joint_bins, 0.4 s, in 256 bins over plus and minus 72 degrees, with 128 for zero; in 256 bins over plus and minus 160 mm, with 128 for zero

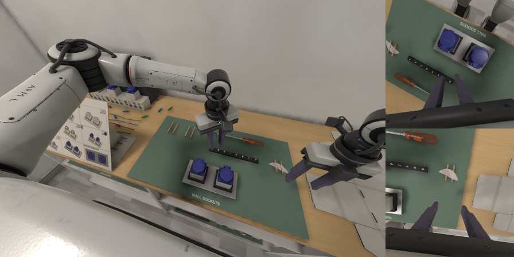R joints 88 61 -93 115 -93 86 54, 407 -269 115, -1 0 -100, 1 -100 0, 66. L joints 96 22 -101 97 -87 74 -69, 458 29 127, 6 -11 -99, -59 80 -13, 30. Torso joints 378. Base. Camera 145 25 546, 64 21 -74, 31 -95 0

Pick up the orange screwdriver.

127 128 127 128 127 127 128 131 121 109 128 89 120 117 178 27 132 128 128 128
